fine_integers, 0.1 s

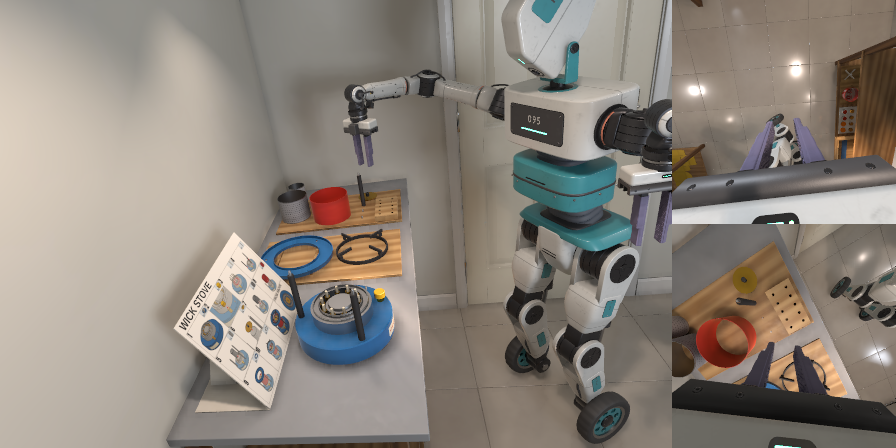R 479 -500 252, 0 0 -100, -43 90 0, 36. L 221 420 257, 0 0 -100, 92 -39 0, 37. Base. Camera 1049 992 829, -23 -86 -45, -92 35 -18
47893,-49966,25226,-6896,30639,-16,3583,22051,42048,25698,26139,17390,27,3681,0,0,0

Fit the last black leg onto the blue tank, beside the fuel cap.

47417,-54174,24390,-11846,29087,-20,3583,22056,42034,25704,26141,17392,29,3681,29,9,2
